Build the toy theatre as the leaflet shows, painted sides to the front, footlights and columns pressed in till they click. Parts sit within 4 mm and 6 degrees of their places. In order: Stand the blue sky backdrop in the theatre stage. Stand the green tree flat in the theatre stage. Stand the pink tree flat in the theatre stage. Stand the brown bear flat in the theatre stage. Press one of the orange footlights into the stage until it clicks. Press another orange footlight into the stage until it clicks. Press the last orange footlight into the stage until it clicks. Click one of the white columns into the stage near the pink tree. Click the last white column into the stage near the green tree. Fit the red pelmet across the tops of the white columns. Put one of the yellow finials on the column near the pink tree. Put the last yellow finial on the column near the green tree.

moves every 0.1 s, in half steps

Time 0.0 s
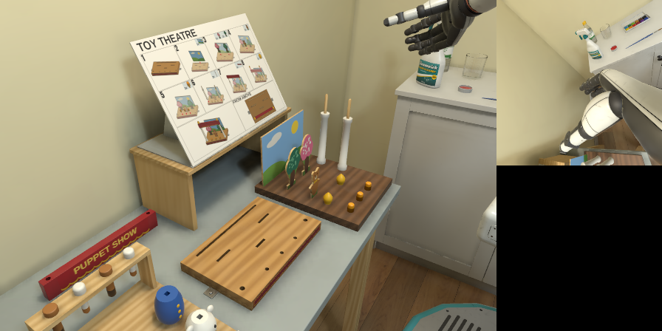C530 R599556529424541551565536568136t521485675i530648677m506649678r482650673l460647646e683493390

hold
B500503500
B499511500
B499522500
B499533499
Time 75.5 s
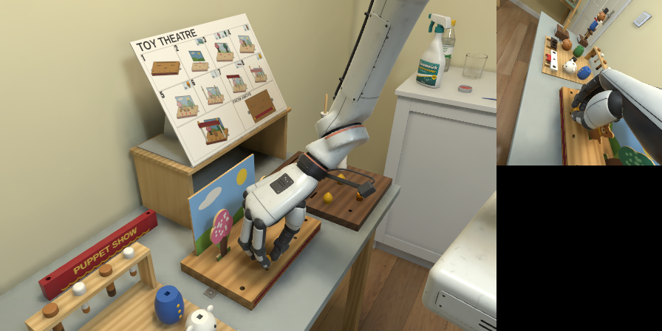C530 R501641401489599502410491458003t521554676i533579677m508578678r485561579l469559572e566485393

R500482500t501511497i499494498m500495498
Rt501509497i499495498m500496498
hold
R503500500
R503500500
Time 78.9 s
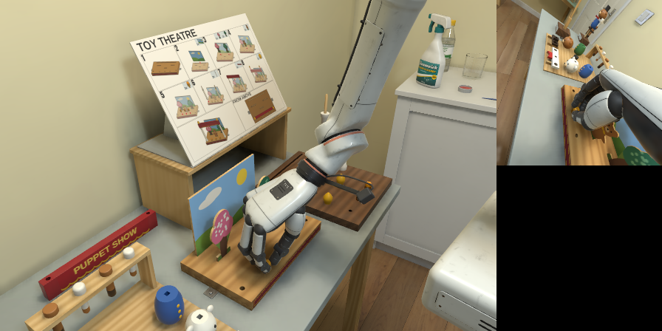C530 R502645401489599503409491458003t521554675i533579677m508578677r485561579l469559572e564487395

hold
Rt502513496i499494498m500493497
Rt501504499i500498499m500498499
Rt500499500i500501500m500501500
Rt500499500i500502500
Rt500499500i500502500m500502500
Rt500498500i500503500m500503500
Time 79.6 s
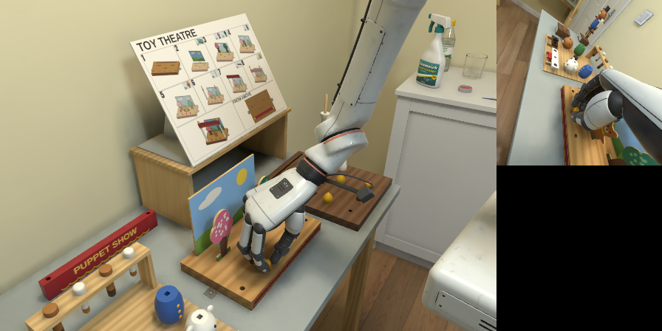C530 R501644401489599502410491458007t521552676i534581677m508579678r485561579l469559572e564486395

Rt500494500i500506500m500508500r500499502l500499502
Rt500493500i500506501m500509500
Ri500505501r500497508l501497507
Rr500498505l501498504
R503498500m501500500r500498509l501498508
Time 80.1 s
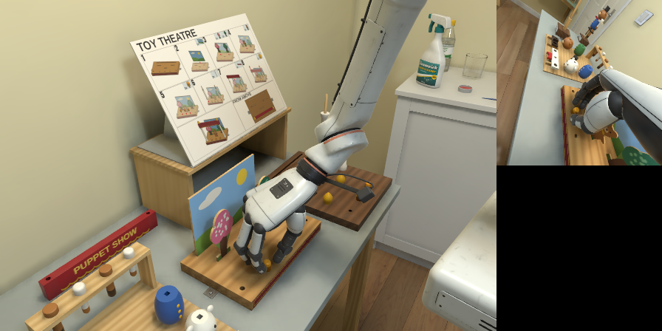C530 R501644401489599502410491458022t521545676i534588678m508589678r486558586l469556578e564486395

R503490500t500499501i500501500r500499507
R506482503500502500500r500499506l501499506
R515476511500506500500r500500503
R525472523500510500500t501498500i500502500m500502500
R543476542500518500500
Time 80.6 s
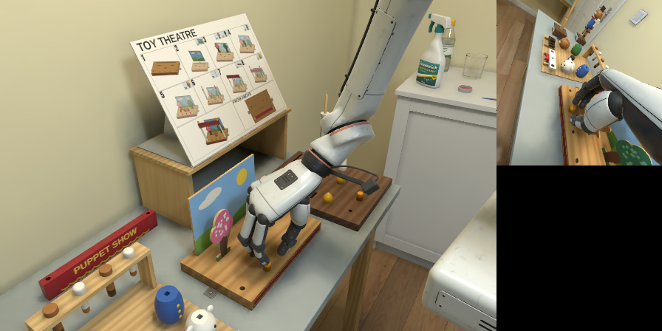C530 R504640404489599503408491462024t521543677i534589678m509589678r486557593l470555584e569483393

R559484556500528500500
R571492567499534499500
R577496573500536497500
R580498575500536497500
R579500574501536496500
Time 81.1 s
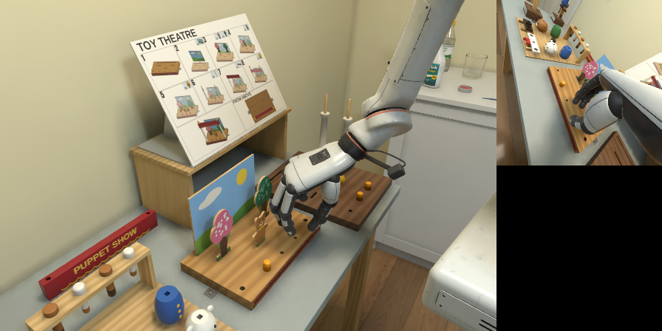C530 R523637422490599505401490492027t522542677i534591678m509591678r486557593l470555585e582479397

R579500574501538496500
R577498573501538496500
R580498575501538496500
R577498575501536496500
R577498575501536496500
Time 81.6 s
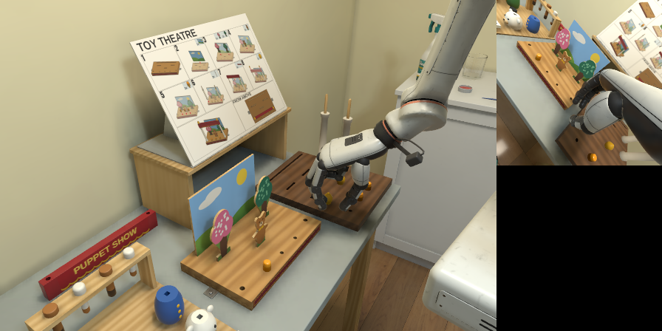C530 R544637442493600507404492527027t522542677i534591678m509591678r486557593l470555585e593478401

R577498575501536496500
R576500571501536496500
R568506565501532496500
R554516551501526496500
R539526538503518497500
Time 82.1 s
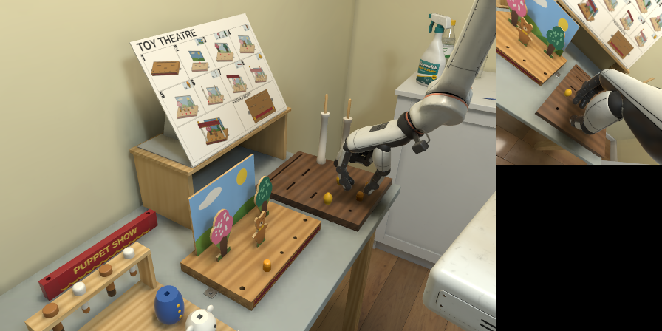C530 R563639460497600508416493554027t522542677i534591678m509591678r486557593l470555585e601480405

R521530519503510497500
R509528508
R501520501
R500510497
R500502497
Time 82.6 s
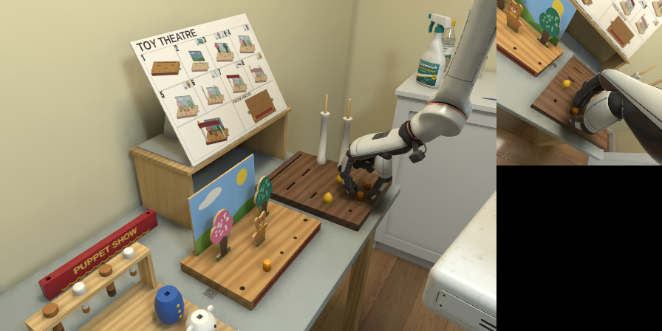C530 R566645463499600509419494558027t522542677i534591678m509591678r486557593l470555585e601484412

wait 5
R499500499
hold
hold
hold
R501500499t500501500
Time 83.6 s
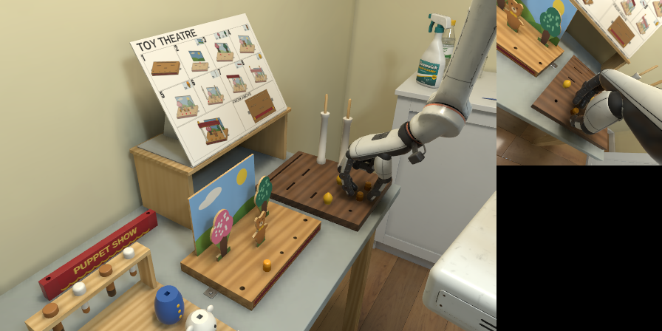C530 R566645463499600509419494558027t522542677i534591678m509591678r486557593l470555585e601484412

R500504497t500505499i499498500m500499500r500500499l500500499
Rt500503500i500498500m500498500r500500501l501500500
Rt500505500i500495500m500496500
R500498500i500495500m500496500r500500501
Rt500504500i500495500m500496500
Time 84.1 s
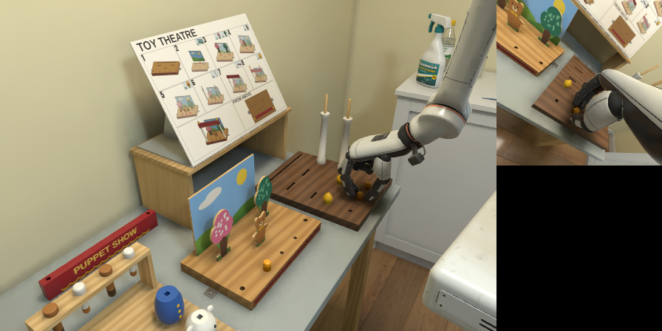C530 R566646462499600509419494558020t522546677i534587678m509588678r486557594l470555585e600485412

Rt500504500i500495500m500496500
Rt500504500i500495500m500496500
Rt499504500i500495500m500495500
Rt499504500i500495500m500495500
Rt500499500i500495500m500495500
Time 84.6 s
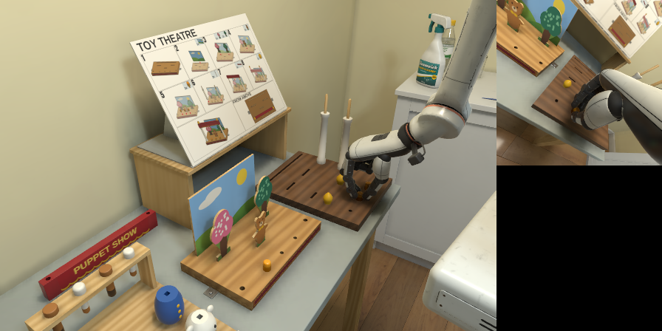C530 R566646463499600509419494558007t521552677i534579678m509581678r486557594l470555585e600485412

Ri500494500m500501500
Rt500506498i499498499m499498499r500500499
Rt501514496i499497498m499496498r500500496l500501497
Ri498497497m499494497l501500496
Ri499495498r500500496l501501496
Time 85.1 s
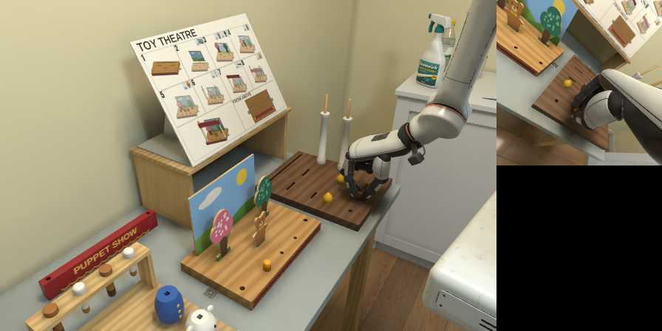C530 R566646463499600509419494558004t521553676i534577678m509581678r486557592l470556583e600485412

Rt501510497r500500496l501501496
Rr500500496
Rr500501496l500501497
Rr500501496l500501497
hold
